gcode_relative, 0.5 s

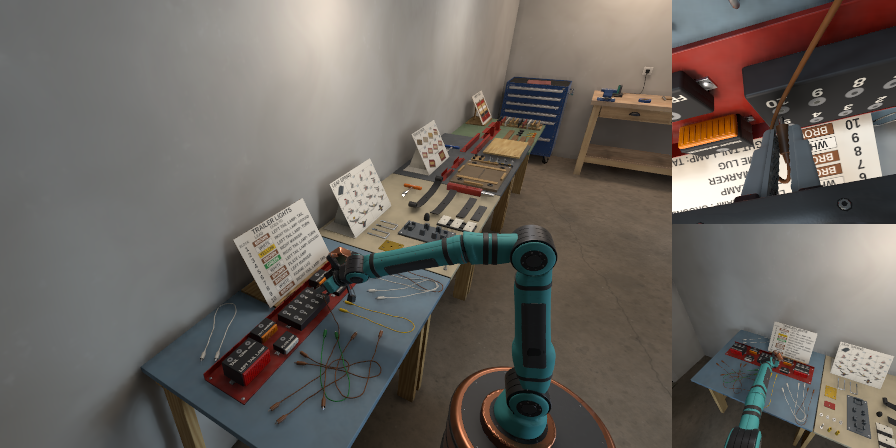R 789 -301 893, 59 -40 -70, 57 82 2, 11. Base. Camera 760 895 1859, -3 -87 -49, -100 4 -1

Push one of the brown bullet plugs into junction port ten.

G91 G1 X1.0 Y2.1 Z-8.9 A-1.2 B1.0 C1.5 S0.1
